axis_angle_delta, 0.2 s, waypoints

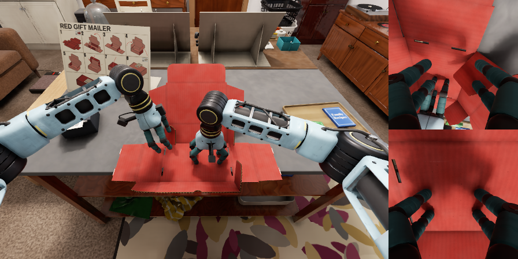R 458 -45 797, 0 0 -100, -1 100 0, 61, tips 19 -39 131, 19 38 131, -19 39 131, -19 -39 131. L 488 102 857, -9 -30 -95, 98 14 -13, 62, tips 19 39 131, 19 -39 131, -19 -39 132, -19 39 131. Base. Head 0 49. Camera 129 1 1311, 66 0 -75, 0 -100 0

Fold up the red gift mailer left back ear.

right position: -0.1 -0.1 -1.0; rotation: -0.65 0.12 -0.75 0.3; gripper: 6.7; thumb: 0.0 0.0 0.0; index: 0.0 0.4 0.1; middle: 0.0 0.1 0.0; ring: 0.0 0.0 0.0
left position: 0.7 -3.1 -4.3; rotation: 0.84 -0.32 -0.44 19.5; thumb: -0.1 0.0 0.0; index: 0.0 -0.1 0.0; middle: 0.0 0.0 0.0; ring: 0.0 -0.1 0.0
base: 0.0 -0.1 0.0
head: -0.2 0.0
